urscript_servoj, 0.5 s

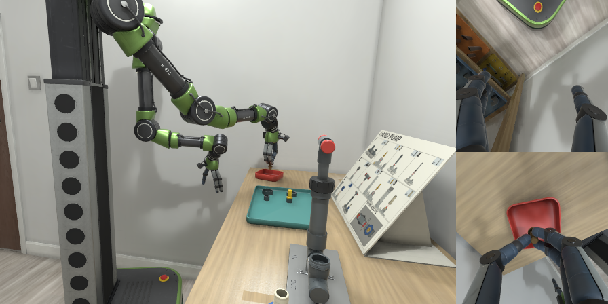R joints -31 38 57 12 -57 160, 652 139 843, 0 0 -100, -68 -73 0, 1, tips 0 -10 145, 12 9 146, -12 9 146. L joints -5 -7 93 -34 -109 -60, 379 253 687, 0 0 -100, -50 87 0, 126, tips 0 75 145, 12 -74 147, -12 -74 147. Torso joints 604. Camera 306 -1045 1103, 12 98 -18, 99 -11 3
servoj([-0.5334, 0.6664, 0.9925, 0.2167, -0.9918, 2.7968]) # right
rq_move(252) # right
set_thumb([0.000, -0.010, 0.145]) # right
set_index([0.012, 0.009, 0.146]) # right
set_middle([-0.012, 0.009, 0.146]) # right
servoj([-0.0894, -0.1135, 1.6257, -0.5897, -1.9011, -1.0451]) # left
rq_move(0) # left
set_thumb([0.000, 0.075, 0.145]) # left
set_index([0.012, -0.074, 0.147]) # left
set_middle([-0.012, -0.074, 0.147]) # left
set_torso([0.604])

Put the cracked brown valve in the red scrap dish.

servoj([-0.5249, 0.6482, 0.9208, 0.2438, -0.9097, 2.7515]) # right
rq_move(255) # right
set_thumb([0.000, -0.007, 0.144]) # right
set_index([0.012, 0.007, 0.145]) # right
set_middle([-0.012, 0.006, 0.145]) # right
